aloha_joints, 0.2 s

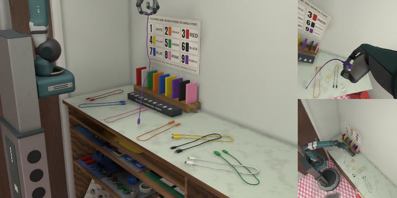R joints 28 -10 106 45 0, 470 -204 560, 3 -2 -100, 88 -47 4, 5, tips 19 33 106, 18 60 109, 6 45 62. Torso joints 741. Base. Camera -550 -1573 732, 56 76 -32, 80 -60 -1
[0.494, -0.170, 1.850, 0.778, -0.003, 0.05, 0.019, 0.033, 0.106, 0.018, 0.060, 0.109, 0.006, 0.045, 0.062, 0.741, 0.000, 0.000, 0.000]

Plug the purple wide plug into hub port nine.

[0.494, -0.170, 1.850, 0.778, -0.002, 0.00, 0.018, 0.036, 0.104, 0.019, 0.055, 0.106, 0.006, 0.046, 0.062, 0.741, 0.000, 0.000, 0.000]
